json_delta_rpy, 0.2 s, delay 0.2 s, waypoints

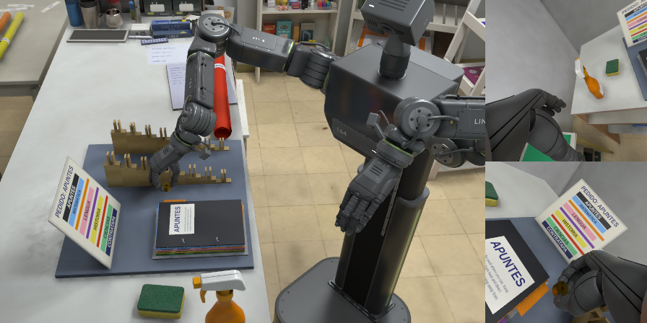R 558 -269 87, 0 0 -100, 93 -36 0, 14, tips 13 26 104, 20 54 105, 5 52 105, -9 35 47, -18 35 43. L 444 222 306, 0 0 -100, -100 0 0, 81, tips 13 10 103, 18 -89 104, 3 -90 105, -11 -90 102, -24 -88 86. Base. Camera 1038 564 990, -50 -56 -66, -75 66 1

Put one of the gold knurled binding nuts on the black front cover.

{"right": {"position": {"x": 11.8, "y": 26.8, "z": 6.0}, "rotation": {"roll": 0.2, "pitch": -0.1, "yaw": 20.7}, "grip": 0.01, "thumb": {"thumb_x": 0.8, "thumb_y": 11.3, "thumb_z": -3.7}, "index": {"index_x": -1.1, "index_y": -5.9, "index_z": -1.5}, "middle": {"middle_x": 0.6, "middle_y": -4.6, "middle_z": -1.9}, "ring": {"ring_x": 0.3, "ring_y": -0.3, "ring_z": 0.2}, "little": {"little_x": 0.6, "little_y": -0.9, "little_z": 0.9}}, "left": {"position": {"x": 0.0, "y": -0.1, "z": 0.0}, "rotation": {"roll": 0.0, "pitch": -0.1, "yaw": 0.0}}, "base": {"forward": -0.1, "left": -0.1, "turn_left": 0.0}}
